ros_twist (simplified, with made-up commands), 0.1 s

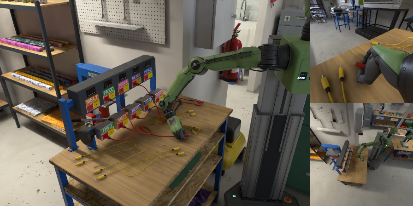R 101 -542 -2, -4 52 -85, 100 7 0, 13, tips 17 27 106, 17 67 108, 7 43 74, -10 40 66. Base. Camera 1292 -532 855, -87 -13 -47, -13 99 -3

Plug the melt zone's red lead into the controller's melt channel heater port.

twist: {linear: {x: 0.000, y: 0.000, z: 0.000}, angular: {x: 0.00, y: 0.00, z: 0.00}}
gripper: {position: 0.013}
thumb: {thumb_x: 0.000, thumb_y: 0.000, thumb_z: 0.000}
index: {index_x: 0.000, index_y: 0.000, index_z: 0.000}
middle: {middle_x: 0.000, middle_y: 0.000, middle_z: 0.000}
ring: {ring_x: 0.000, ring_y: 0.000, ring_z: 0.000}
cmd_vel: {linear: {x: 0.000, y: 0.000}, angular: {z: 0.00}}
